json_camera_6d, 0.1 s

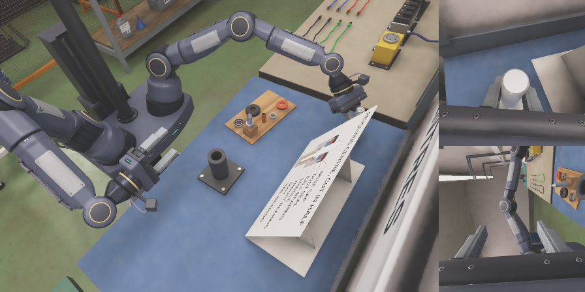R -134 -6 709, 60 -69 40, 14 59 80, 80. L 462 -69 913, 47 87 15, -84 49 -22, 28. Base. Camera 832, -14 -59 -79
{"right": {"position": [-0.134, -0.006, 0.709], "rotation": [0.787, 0.425, -0.448, 0.136, 0.588, 0.797], "gripper": 0.080}, "left": {"position": [0.462, -0.069, 0.913], "rotation": [0.269, 0.023, -0.963, -0.841, 0.494, -0.223], "gripper": 0.028}, "base": [0.000, 0.000, 0.000]}

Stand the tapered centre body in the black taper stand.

{"right": {"position": [-0.134, -0.006, 0.709], "rotation": [0.787, 0.423, -0.448, 0.137, 0.589, 0.796], "gripper": 0.080}, "left": {"position": [0.460, -0.072, 0.909], "rotation": [0.268, 0.024, -0.963, -0.841, 0.493, -0.222], "gripper": 0.016}, "base": [0.000, 0.000, 0.000]}
